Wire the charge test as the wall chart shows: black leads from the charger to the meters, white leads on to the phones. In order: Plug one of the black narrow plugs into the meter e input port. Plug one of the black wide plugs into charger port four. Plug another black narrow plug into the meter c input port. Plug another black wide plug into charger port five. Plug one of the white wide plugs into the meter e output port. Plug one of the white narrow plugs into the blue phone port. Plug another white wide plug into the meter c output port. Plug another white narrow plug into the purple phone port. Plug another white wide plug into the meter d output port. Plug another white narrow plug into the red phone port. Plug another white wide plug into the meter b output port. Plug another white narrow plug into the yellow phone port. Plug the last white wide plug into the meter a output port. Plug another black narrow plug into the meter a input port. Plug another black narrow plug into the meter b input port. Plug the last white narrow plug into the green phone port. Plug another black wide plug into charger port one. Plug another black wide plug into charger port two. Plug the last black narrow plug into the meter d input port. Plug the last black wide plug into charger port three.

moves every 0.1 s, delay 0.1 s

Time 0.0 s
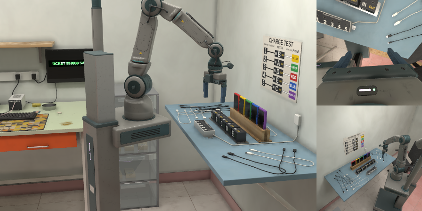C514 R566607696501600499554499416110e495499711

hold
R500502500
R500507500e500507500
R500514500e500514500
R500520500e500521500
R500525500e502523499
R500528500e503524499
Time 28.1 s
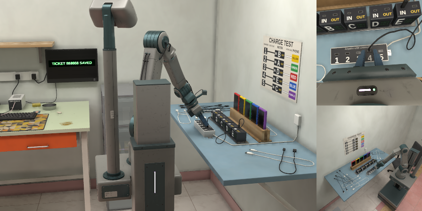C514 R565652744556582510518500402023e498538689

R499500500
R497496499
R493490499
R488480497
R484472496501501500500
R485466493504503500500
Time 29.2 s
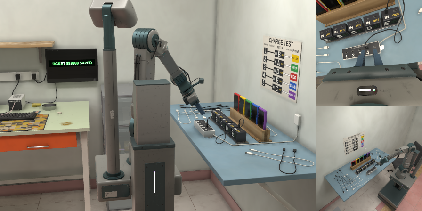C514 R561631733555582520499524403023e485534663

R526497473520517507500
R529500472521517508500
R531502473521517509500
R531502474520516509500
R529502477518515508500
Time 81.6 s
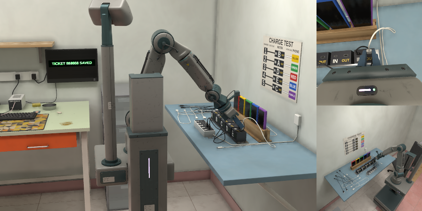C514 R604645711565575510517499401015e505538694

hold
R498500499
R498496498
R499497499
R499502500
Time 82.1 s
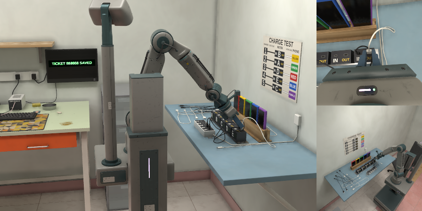C514 R604644710563577510517499401015e504538695

R500506500
R500506500
hold
hold
R499500499
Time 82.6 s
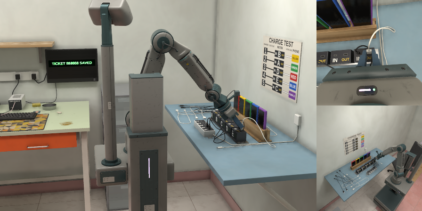C514 R604645711564576510517499402015e505538694

R499497499
R499498499
R499501500
R500505500
R500505500
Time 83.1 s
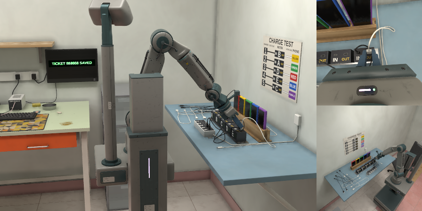C514 R604644710564577510517499401015e505538695

R500505500
hold
hold
R502500500
R503497501
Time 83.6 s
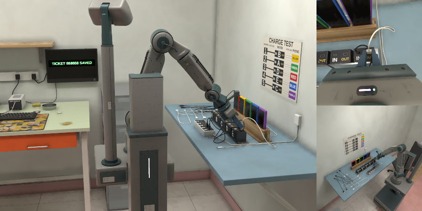C514 R604644710563577510517499401014e505538694

R503498501
R501501500
R501505500
R500505500
R500504500
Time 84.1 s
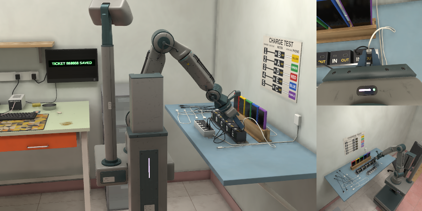C514 R604645710564576510517499402014e506538695

hold
hold
R500505500
R500508500
R500512500
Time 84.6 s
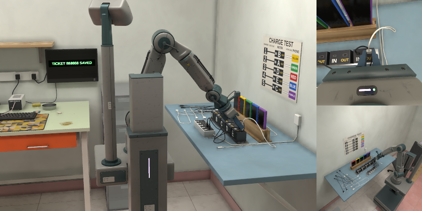C514 R604646711564576510517499401014e506538694

R500514500
R500513500
hold
R500506499
R500503499
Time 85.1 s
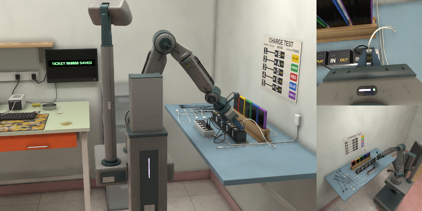C514 R604647711565575510517498402014e507539693

R500500499
R500498499
hold
hold
R500498499500500500510
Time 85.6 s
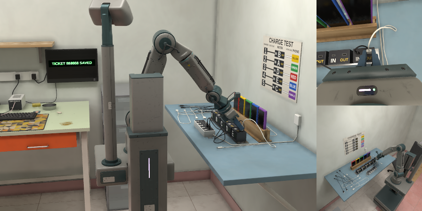C514 R604647711563577510517499402014e507539694

R500498499500500500509
R499499500
R497496500
R492491499
R486482498
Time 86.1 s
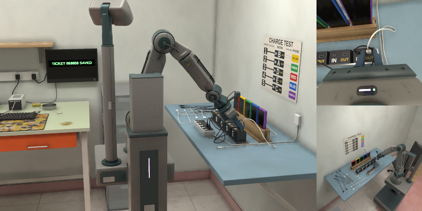C514 R603644710563577510517499402023e504538694

R482475497500500501500
R481473496499500505500
R483478493498500509500
R487493490496499517500
R489508486494499523500
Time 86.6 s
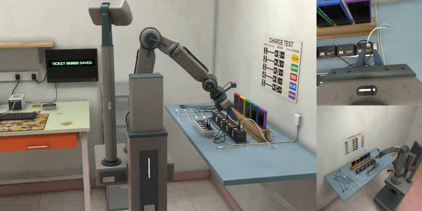C514 R595634708554584509518499402023e491535698

R491517484493499527500
R491519484492499528500
R490518484493499528500
R491517485494499527500e543513491
R490516486494499527500e545516490
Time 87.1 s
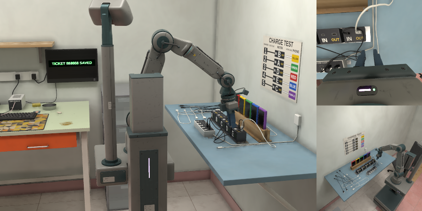C514 R590643700510599498521496402023e509539696

R490516485494499528500
R490516485494499529500
R490515485495499529500
R490514486495499529500
R491513487495499527500
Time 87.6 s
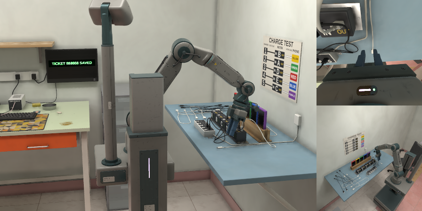C514 R585650692462592488524498403023e533551693

R493510489496499521500
R495506493498499514500
R497502496499500507500
R499501499499500503500
hold
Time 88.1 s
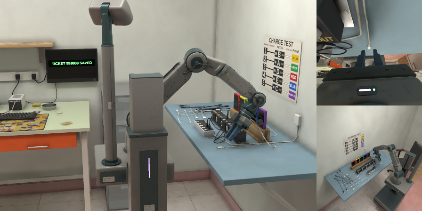C514 R583654689442580484526499403023e543560693

hold
hold
R497502499500501500500
R493504498500502500500
R487507496501504500500
R483510496501506500500
